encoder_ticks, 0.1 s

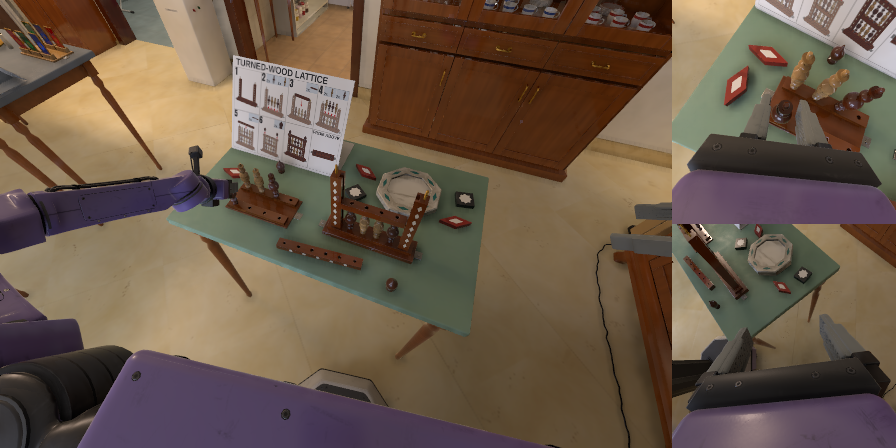R joints 126 97 61 97 98 82 -77, 495 -452 286, 45 54 -71, 76 -65 0, 94. L joints 110 73 40 103 28 35 65, 585 432 97, 70 9 -71, 12 -99 0, 37. Torso joints 752. Base. Camera 120 14 696, 55 11 -83, 20 -98 0
3487,3156,2748,3151,3161,2983,1173,94,3296,2884,2504,3217,2362,2443,2785,37,752,0,0,2048

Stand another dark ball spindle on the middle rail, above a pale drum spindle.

3487,3156,2748,3151,3160,2983,1173,94,3297,2884,2504,3218,2361,2443,2785,0,752,0,0,2048
